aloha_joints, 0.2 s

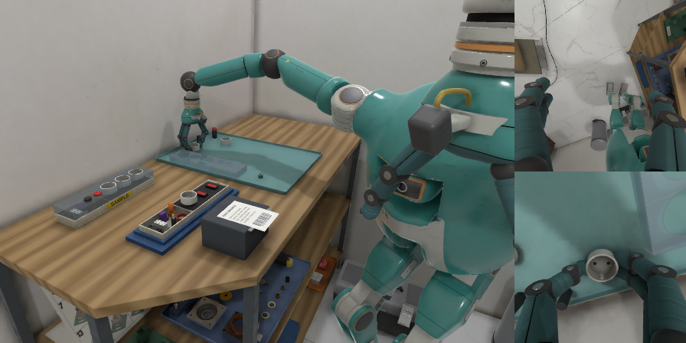R joints 88 113 -91 61 122 -73 -47, 358 -734 24, 0 -1 -100, 98 21 -1, 33, tips 0 -25 145, 12 26 146, -12 26 147. L joints 156 75 -102 83 -59 103 -51, 522 263 288, 0 0 -100, 0 -100 0, 126, tips 0 75 145, 12 -74 147, -12 -74 147. Torso joints 355. Base. Camera 783 371 462, -49 -76 -42, -85 53 3
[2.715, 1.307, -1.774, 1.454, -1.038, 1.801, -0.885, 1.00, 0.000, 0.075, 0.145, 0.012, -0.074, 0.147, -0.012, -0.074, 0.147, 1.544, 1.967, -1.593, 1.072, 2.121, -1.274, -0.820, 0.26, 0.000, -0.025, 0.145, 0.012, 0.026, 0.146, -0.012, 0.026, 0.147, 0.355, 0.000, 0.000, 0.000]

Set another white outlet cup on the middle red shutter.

[2.715, 1.307, -1.774, 1.454, -1.038, 1.801, -0.885, 1.00, 0.000, 0.075, 0.145, 0.012, -0.074, 0.147, -0.012, -0.074, 0.147, 1.544, 1.967, -1.593, 1.072, 2.121, -1.274, -0.820, 0.14, 0.000, -0.013, 0.141, 0.012, 0.015, 0.144, -0.012, 0.014, 0.144, 0.355, 0.000, 0.000, 0.000]
